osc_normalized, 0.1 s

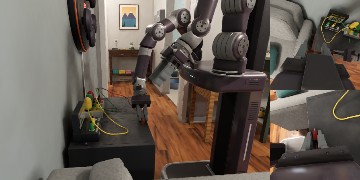R 379 53 19, -1 71 -71, 100 0 -1, 21. L 371 269 268, 64 5 -77, 8 -100 0, 50. Base. Camera 517 896 414, -11 -95 -28, -99 11 0

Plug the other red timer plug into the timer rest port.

[-0.001, 0.002, 0.000, 0.000, 0.001, -0.007, 0.55, 0.000, 0.000, 0.000, 0.000, 0.000, 0.000, -0.07, 0.000, 0.000, 0.000]
